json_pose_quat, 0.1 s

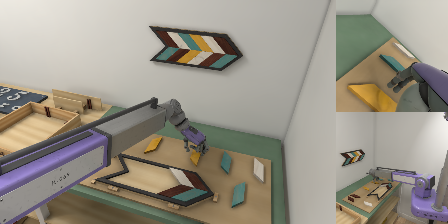R 666 -491 50, -1 -1 -100, -26 -96 1, 50, tips 15 15 122, 24 80 123, 6 80 123, -8 31 78, -18 32 70. Base. Camera -190 -374 775, 85 1 -53, 2 -100 2
{"arm": {"position": [0.666, -0.491, 0.050], "rotation": [0.006, 0.991, -0.133, -0.005], "gripper": 0.050, "thumb": [0.015, 0.015, 0.122], "index": [0.024, 0.080, 0.123], "middle": [0.006, 0.080, 0.123], "ring": [-0.008, 0.031, 0.078], "little": [-0.018, 0.032, 0.070]}, "base": [0.000, 0.000, 0.000]}

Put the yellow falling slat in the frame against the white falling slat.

{"arm": {"position": [0.672, -0.494, 0.044], "rotation": [-0.001, 0.988, -0.152, -0.003], "gripper": 0.051, "ring": [-0.009, 0.031, 0.078], "little": [-0.018, 0.032, 0.071]}}
